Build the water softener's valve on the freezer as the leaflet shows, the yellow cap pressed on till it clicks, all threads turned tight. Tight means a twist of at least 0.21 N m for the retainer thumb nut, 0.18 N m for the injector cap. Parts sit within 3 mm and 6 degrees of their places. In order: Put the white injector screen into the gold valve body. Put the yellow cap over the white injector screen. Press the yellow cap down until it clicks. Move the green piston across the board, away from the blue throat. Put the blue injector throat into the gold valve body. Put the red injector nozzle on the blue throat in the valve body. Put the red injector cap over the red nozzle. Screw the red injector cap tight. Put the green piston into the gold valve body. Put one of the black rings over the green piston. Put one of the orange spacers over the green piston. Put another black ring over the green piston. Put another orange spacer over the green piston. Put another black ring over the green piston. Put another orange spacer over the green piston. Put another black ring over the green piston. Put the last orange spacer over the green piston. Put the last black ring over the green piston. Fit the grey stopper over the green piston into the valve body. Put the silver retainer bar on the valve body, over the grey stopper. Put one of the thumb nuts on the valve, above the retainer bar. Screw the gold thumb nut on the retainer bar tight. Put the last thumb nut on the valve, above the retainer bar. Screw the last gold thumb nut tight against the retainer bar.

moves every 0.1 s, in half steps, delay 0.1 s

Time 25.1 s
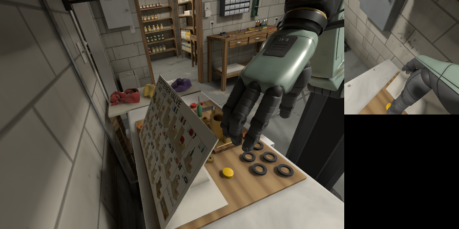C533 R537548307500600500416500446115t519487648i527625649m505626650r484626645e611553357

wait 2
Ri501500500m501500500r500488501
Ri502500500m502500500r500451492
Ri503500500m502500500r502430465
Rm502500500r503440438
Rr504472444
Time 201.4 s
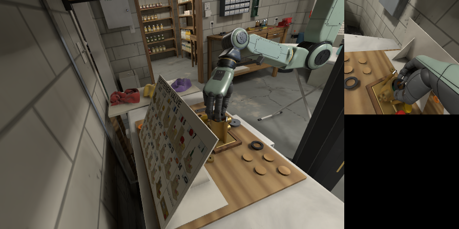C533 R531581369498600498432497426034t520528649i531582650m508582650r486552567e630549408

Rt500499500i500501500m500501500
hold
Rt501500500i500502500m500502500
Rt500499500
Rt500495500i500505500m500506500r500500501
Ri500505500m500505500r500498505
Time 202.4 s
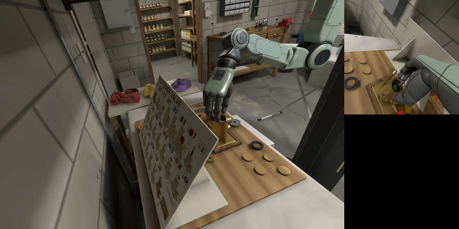C533 R531581369498600498432497426047t519522649i531589650m508589650r486551573e630549408

Rr500498505
hold
hold
R498476501
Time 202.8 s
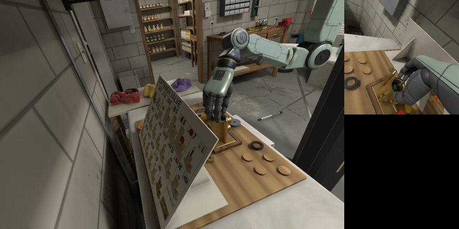C533 R531581369498600498432497426046t520524649i531589650m508589650r487548579e630549408

R496452506t500499500i500501500m500501500
R482446527t500498500
R468452553i500501500
R455464571501502497500
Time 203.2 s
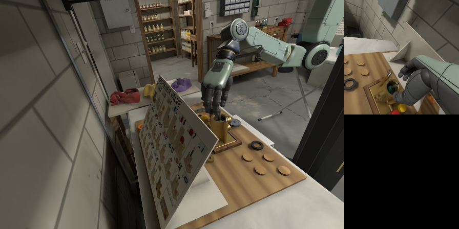C533 R529573371498600498432497426047t519523649i531589650m508590650r487548580e626549408

R450478581
R448484583502502499500
R448484582
R450482581502502499500
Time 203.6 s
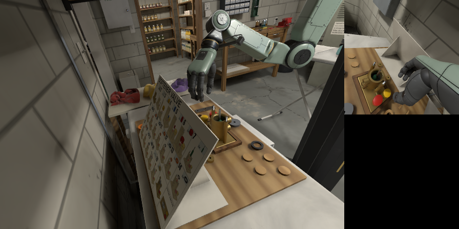C533 R518566388499600498431498427049t519522649i531590650m508590650r487548580e614547411

R448482583
R448484583502502499500
R448484582502504499500
R447484580
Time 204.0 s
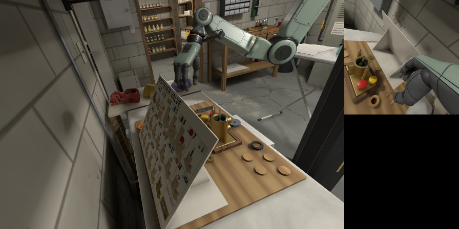C533 R507563407499600498431498428049t519522649i531590650m508590650r487548580e600542417

R441482575
R430480560503502501500
R418480539503504501500
R410480510
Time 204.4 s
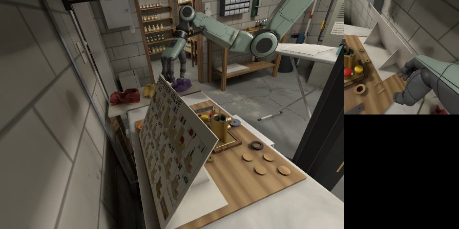C533 R493559423500600499429499429049t519522649i531590650m508590650r487548580e586534425

R407480481
R410482461
R412484452501500502500
R413484452
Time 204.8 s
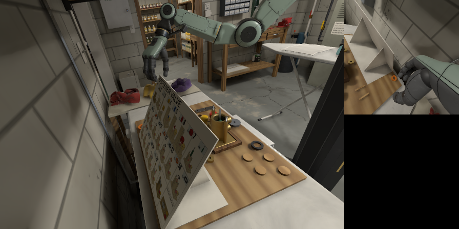C533 R473555421501600499429500430049t519522649i531590650m508590650r487548580e570522426

R416484453
R421486455
R429488459
R439488464
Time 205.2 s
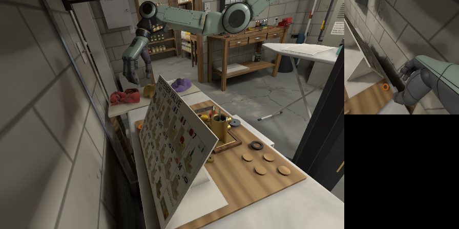C533 R454551411501600499429500430049t519522649i531590650m508590650r487548580e556506423

R449490469
R465494478
hold
R496500495
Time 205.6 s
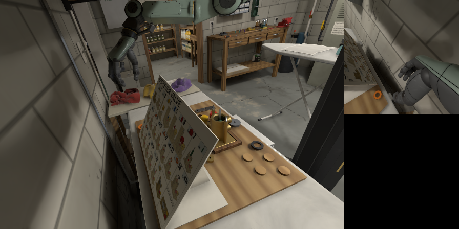C533 R443549405501600499429500430049t519522649i531590650m508590650r487548580e546491420

hold
hold
hold
hold
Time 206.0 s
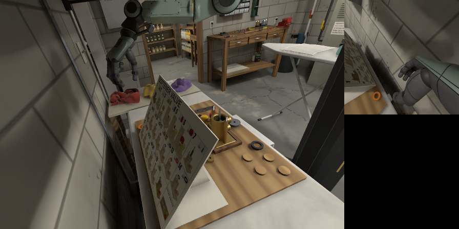C533 R443549405500600499429499430049t519522649i531590650m508590650r487548580e546491420

R500504500
R500514500e500516500
R500526500e500530500
R500536500e500540500
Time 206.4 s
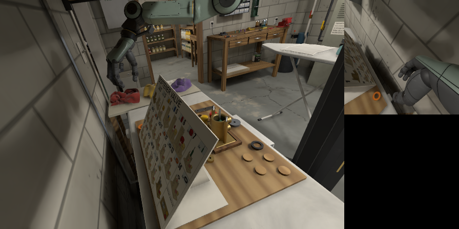C533 R443551405500600499429499430049t519522649i531590650m508590650r487548580e546493420

R500544500e500542500
R500552500e500542500
R500550500e500542500
R500544500e500542500
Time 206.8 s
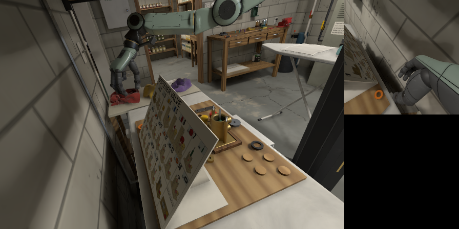C533 R443561405500600499429499430049t519522649i531590650m508590650r487548580e546502420

R500542500e500542500
R500542500e500542500
R500540500e500542500
R500540500e500542500
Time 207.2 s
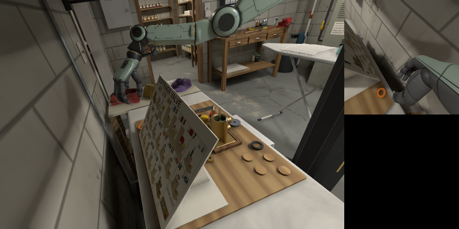C533 R443571405500600499429499430049t519522649i531590650m508590650r487548580e546511420

R500542500e500542500
R500542500e500542500
R500540500e500542500
R500540500e500542500
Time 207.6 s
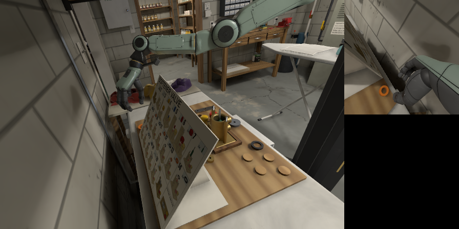C533 R443580405500600499429499430049t519522649i531590650m508590650r487548580e546521420

R500542500e500544500
R500542500e500544500
R500542500e500544500
R500540500e500544500
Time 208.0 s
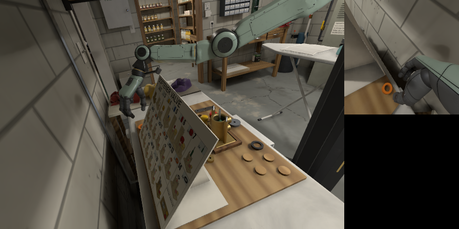C533 R442590405500600499429499430049t519522649i531590650m508590650r487548580e546530420

R500534500e502544499
R500524500e502538499
R500514500
hold
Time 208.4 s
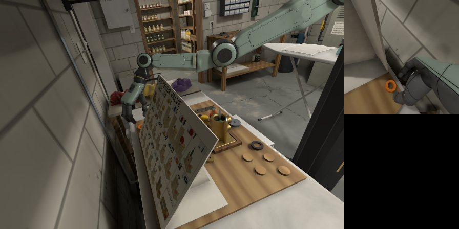C533 R442597405500600499429499430049t519522649i531590650m508590650r487548580e546540420

hold
hold
hold
R502500499
